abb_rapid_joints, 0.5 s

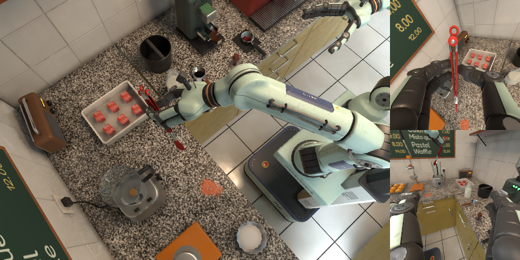R joints -6 -16 0 130 48 66 -30, 405 -43 387, 30 93 -23, 95 -32 -6, 152, tips 0 -92 177, 15 90 178, -15 90 178. L joints 61 -16 32 83 -40 56 74, 486 630 509, 57 58 -58, 53 -80 -28, 8, tips 0 15 175, 15 -15 176, -15 -16 176. Torso joints 463. Camera 177 732 1206, 26 -20 -95, -64 -77 -1
T_ROB_R: MoveAbsJ [-5.6,-16.2,-0.1,129.9,47.8,66.1,-30.4], vmax, fine, tool0;
T_ROB_R: g_MoveTo 152.3;
T_ROB_R: Set_thumb [0.0,-91.8,176.7];
T_ROB_R: Set_index [15.2,90.1,178.2];
T_ROB_R: Set_middle [-15.2,90.1,178.2];
T_ROB_L: MoveAbsJ [60.5,-15.8,32.2,83.0,-40.4,56.3,74.4], vmax, fine, tool0;
T_ROB_L: g_MoveTo 8.1;
T_ROB_L: Set_thumb [0.0,15.2,174.9];
T_ROB_L: Set_index [15.2,-15.1,176.5];
T_ROB_L: Set_middle [-15.2,-15.8,176.3];
Set_torso [463.3];

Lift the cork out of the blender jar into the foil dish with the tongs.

T_ROB_L: MoveAbsJ [66.7,-16.0,26.3,82.4,-37.9,35.7,94.7], vmax, fine, tool0;
T_ROB_L: g_MoveTo 0.0;
T_ROB_L: Set_thumb [0.0,2.6,169.9];
T_ROB_L: Set_index [15.2,-3.6,172.5];
T_ROB_L: Set_middle [-15.2,-4.4,171.4];
